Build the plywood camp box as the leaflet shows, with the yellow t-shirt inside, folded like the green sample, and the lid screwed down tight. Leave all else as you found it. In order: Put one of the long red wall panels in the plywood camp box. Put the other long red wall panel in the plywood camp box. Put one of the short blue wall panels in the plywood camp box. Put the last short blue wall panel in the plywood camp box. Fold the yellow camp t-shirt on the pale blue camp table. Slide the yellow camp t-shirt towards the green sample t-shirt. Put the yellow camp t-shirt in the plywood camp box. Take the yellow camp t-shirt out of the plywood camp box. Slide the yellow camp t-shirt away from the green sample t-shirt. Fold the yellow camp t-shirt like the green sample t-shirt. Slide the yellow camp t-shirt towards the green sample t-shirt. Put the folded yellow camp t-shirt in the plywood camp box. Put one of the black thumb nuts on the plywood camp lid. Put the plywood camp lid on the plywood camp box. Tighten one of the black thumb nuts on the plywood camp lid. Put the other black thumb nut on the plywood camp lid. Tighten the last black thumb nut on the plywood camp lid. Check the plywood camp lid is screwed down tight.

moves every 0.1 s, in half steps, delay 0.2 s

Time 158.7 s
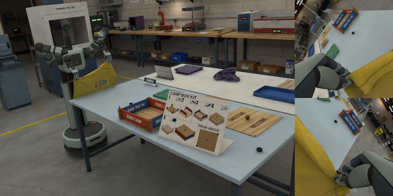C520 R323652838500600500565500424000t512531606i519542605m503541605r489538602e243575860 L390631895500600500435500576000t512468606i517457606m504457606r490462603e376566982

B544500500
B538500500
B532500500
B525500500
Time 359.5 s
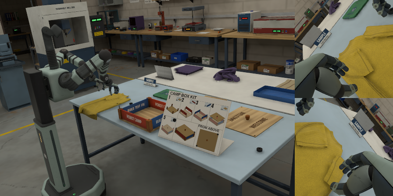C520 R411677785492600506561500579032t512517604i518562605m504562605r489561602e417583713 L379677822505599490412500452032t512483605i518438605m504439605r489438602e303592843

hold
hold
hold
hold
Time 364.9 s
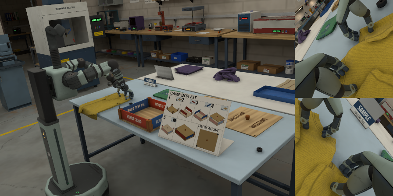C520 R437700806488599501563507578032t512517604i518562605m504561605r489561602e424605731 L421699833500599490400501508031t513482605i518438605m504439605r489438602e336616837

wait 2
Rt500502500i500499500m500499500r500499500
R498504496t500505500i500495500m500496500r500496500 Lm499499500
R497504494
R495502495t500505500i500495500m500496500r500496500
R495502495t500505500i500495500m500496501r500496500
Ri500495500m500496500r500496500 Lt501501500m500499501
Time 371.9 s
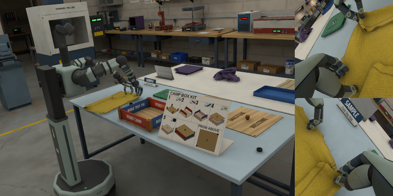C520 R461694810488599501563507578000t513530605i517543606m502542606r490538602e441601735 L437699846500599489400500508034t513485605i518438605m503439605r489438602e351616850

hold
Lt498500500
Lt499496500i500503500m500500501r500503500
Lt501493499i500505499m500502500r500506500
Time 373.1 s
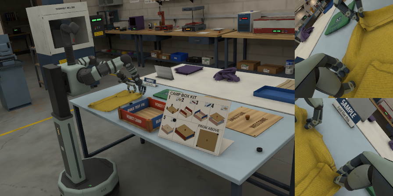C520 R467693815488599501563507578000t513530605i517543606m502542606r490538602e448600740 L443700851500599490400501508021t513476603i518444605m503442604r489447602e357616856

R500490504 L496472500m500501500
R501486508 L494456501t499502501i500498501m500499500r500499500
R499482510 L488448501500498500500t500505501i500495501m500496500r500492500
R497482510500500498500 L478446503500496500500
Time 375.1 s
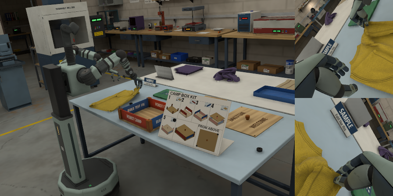C520 R461683828503600493567503574000t512530605i517543606m502542606r490539602e438593755 L406668857503599490404500473031t513483605i518439606m503439605r489438602e320591866

R474496519493502491500 L448484504500484500500
R476498521493502491500 L448484504500484500500
R474502521493502489500 L450484504500486500500
R469508526490502487500 L462490503
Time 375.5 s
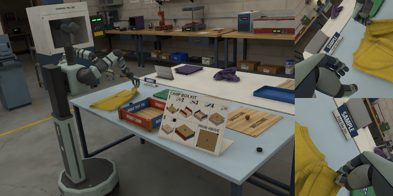C520 R456682833511599488569501572000t512530605i517543606m502542606r490539602e431593764 L395665859504599490408500462031t513483605i518439606m503439605r489438602e308589866

R465516530488502485500 L474494499500496502500
R462522533486500486500e442546557 L484498498
R461524531486500486500e444558553 L488498499e488512503
R463530529486500484500e441572549 L490498499e488514503
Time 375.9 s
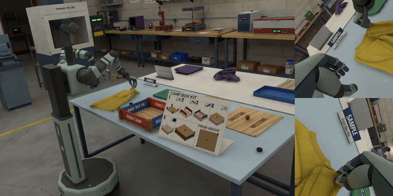C520 R450684840521596480570500571000t512530605i517543606m502542606r490539602e421597775 L387663860504599491410500456031t513483605i518439606m503439605r489438602e300590865

R462530533488498483500e444588541 L494498497e494506501
R466522532492496487500e463596527 Le502498500
R487518506491500491500e481584510 Le504496500
R505514487491504495500e494552503
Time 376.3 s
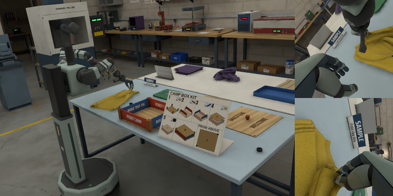C520 R441690848532591472569499573000t512530605i517543606m502542606r490539602e409611785 L386663860504599491410500456031t513483605i518439606m503439605r489438602e298591865

Re494516503
R501498494
hold
hold
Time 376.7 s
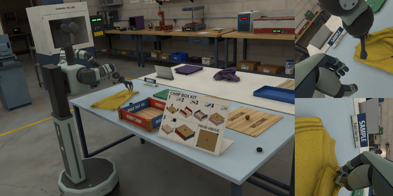C520 R441693847534588467570500572000t512530605i517543606m502542606r490539602e407622786 L386663860504599491410499456031t513483605i518439606m503439605r489438602e298591865

hold
hold
R501498494 L502498496
L501498494
hold
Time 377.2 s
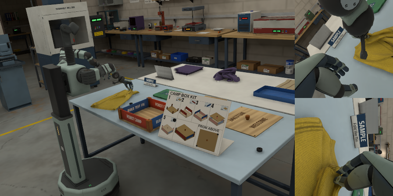C520 R441693847534588467570500572000t512530605i517543606m502542606r490539602e407622786 L386663860504599491410500456031t513483605i518439606m503439605r489438602e298591865

hold
hold
hold
R505492491505500505500 L504502502
R512484484509500511500 L511506505
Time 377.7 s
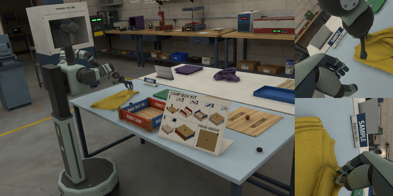C520 R441692847534588467570500572000t512530605i517543606m502542606r490539602e407622786 L386663859504599491410500456031t513483605i518439606m503439605r489438602e298591865

R521476477514500516500 L521510506
R525472473519500520500 L527514507500502498500
R525476475518500518500 L539518507500506498500
R519482478514498512500 L547522506500508500500
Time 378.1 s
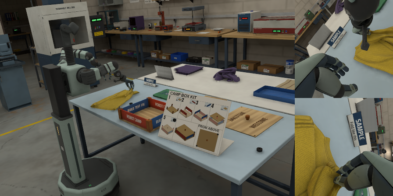C520 R444689844526593474570501572000t512530605i517543606m502542606r490539602e417617781 L389665861504599491410500457031t513483605i518439606m503439605r489438602e301591866

R516488480511498511500e547500458 L553522504500510500500
R517490478509498511500e543500457 L555522504500510500500
R519492478510496513500 L555524502500510500500
R519492478510496513500 L555524502502510500500
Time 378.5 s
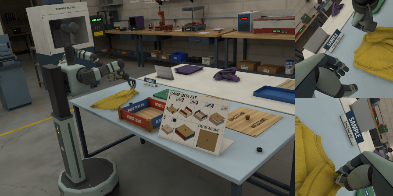C520 R448686840516597484569500572000t512530605i517543606m502542606r490538602e431613770 L400670863504599490407500462031t513483605i518439606m503439605r489438602e311591867

R519492478511498511500 L555522502502510498500
R517492478511498511500 L555524502500508498500
R517494478510496513500 L552526500500508500500
R521498475510496515500 L550528498500506500500
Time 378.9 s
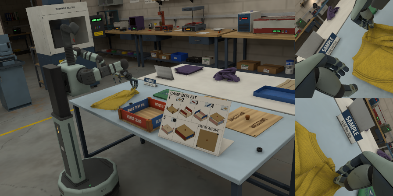C520 R452685836508599492567500574000t512530605i517543606m502542606r490538602e439612761 L412675864503599490405500470031t513483605i518439606m503439605r489438602e323594867

R525502473508496515500 L548532494e552532494
R525506473506496517500 L545536493
R525508473504496518500 L541540493
R523508473504498518500 L536542496
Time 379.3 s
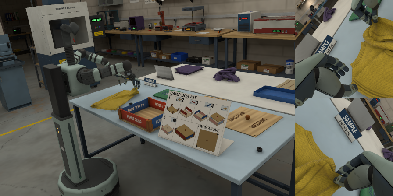C520 R457685831497600499565503576000t513530605i517543606m502542606r490538602e446613750 L423682863503599489404499473031t513483605i518439606m503439605r489438602e335599865

R517508478 L522550497
R512506484 L510552499
R505504489 L504546500
R503502494500500500500 L500532500
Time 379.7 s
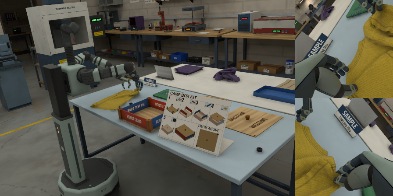C520 R461687827487599501563507577000t513530605i517543606m502542606r490538602e449615742 L430693863502599489404499473031t513483605i518439606m503438605r489438602e344606863

L498516498
hold
hold
hold
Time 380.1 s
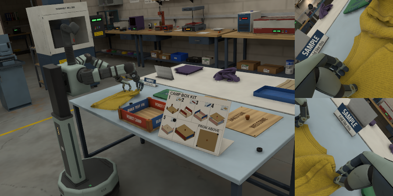C520 R462688826487599501563507577000t513530605i517543606m502542606r490538602e450615741 L430699863503599489404500473031t513483605i518439606m503439605r489438602e346611863

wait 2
R496498498 L496498500
R496498500
L498498500
hold
L498500498500502500500
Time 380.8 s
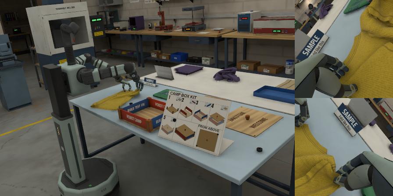C520 R462688826487599501563507577000t513530605i517543606m502542606r490538602e450615741 L430699863503599489404500472031t513483605i518439606m503439605r489438602e346611863

L498500498
R501502494
R507504489
R512508484e505516491
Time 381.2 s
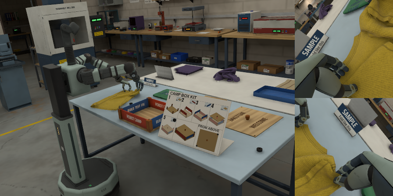C520 R462688826487599501563507577000t513530605i517543606m502542606r490538602e450615741 L430699863503599489404500473031t513483605i518439606m503439605r489438602e346611863

R514510482e505518487
R516514480e505514487
R516512482502498500500e507510487
R518512482e505506487
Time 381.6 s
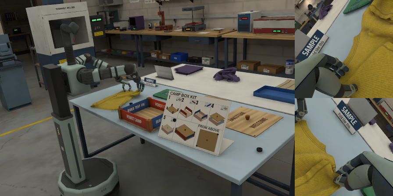C520 R464690823487599501563507577000t513530605i517543606m502542606r490538602e451617739 L430699863503599489404500473031t513483605i518439606m503439605r489438602e346611863

R516512482e503506490
R512506486e503506494
R507506489
R503502494
